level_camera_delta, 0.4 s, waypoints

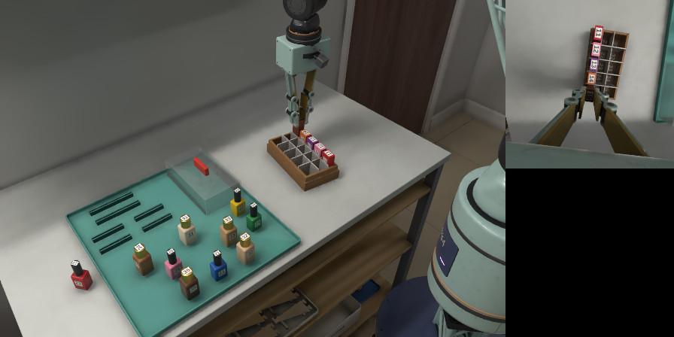R 120 714 1083, 0 100 0, -88 0 -48, 19. Base. Camera 827, -1 64 77, 100 2 0

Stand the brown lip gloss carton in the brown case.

R500530501500500500496 B500500500
